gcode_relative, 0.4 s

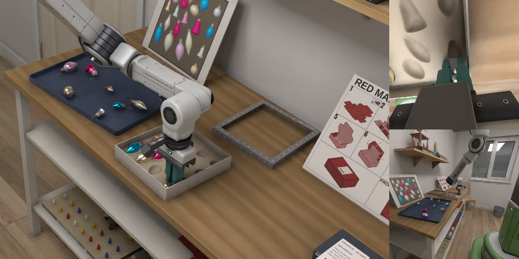R 547 -393 32, 0 0 -100, 5 -100 0, 13. Base. Camera -292 -1285 1087, 57 57 -59, 75 -66 9

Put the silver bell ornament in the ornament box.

G91 G1 X0.5 Y7.3 Z43.3 A0.1 B0.1 C0.3 S12.6
